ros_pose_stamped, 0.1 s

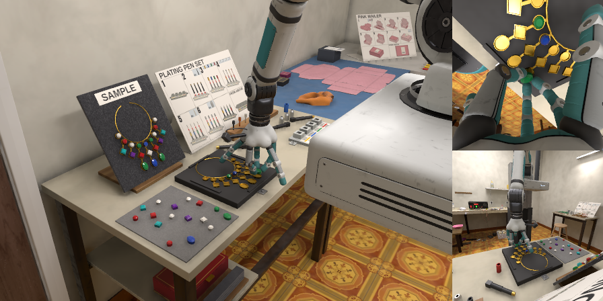R 550 -256 790, -1 0 -100, 6 -100 0, 16, tips 0 -16 146, 106 -34 135, 9 12 147, -11 13 147, -105 -34 135. Base. Camera -3 551 1371, 57 -68 -47, -77 -64 0
pose: {position: {x: 0.5505, y: -0.2556, z: 0.7904}, orientation: {x: 1.000, y: 0.031, z: -0.003, w: 0.000}}
gripper: {position: 0.0161}
thumb: {thumb_x: 0.0000, thumb_y: -0.0160, thumb_z: 0.1464}
index: {index_x: 0.1060, index_y: -0.0343, index_z: 0.1352}
middle: {middle_x: 0.0094, middle_y: 0.0123, middle_z: 0.1473}
ring: {ring_x: -0.0107, ring_y: 0.0126, ring_z: 0.1472}
little: {little_x: -0.1050, little_y: -0.0342, little_z: 0.1351}
base: {forward: 0.0000, left: 0.0000, turn_left: 0.000}

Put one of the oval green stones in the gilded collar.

pose: {position: {x: 0.5512, y: -0.2571, z: 0.7824}, orientation: {x: 1.000, y: 0.027, z: 0.000, w: -0.003}}
gripper: {position: 0.0121}
thumb: {thumb_x: 0.0000, thumb_y: -0.0141, thumb_z: 0.1455}
index: {index_x: 0.1063, index_y: -0.0344, index_z: 0.1348}
middle: {middle_x: 0.0092, middle_y: 0.0110, middle_z: 0.1468}
ring: {ring_x: -0.0100, ring_y: 0.0102, ring_z: 0.1462}
little: {little_x: -0.1052, little_y: -0.0344, little_z: 0.1349}
base: {forward: -0.0001, left: 0.0002, turn_left: 0.000}
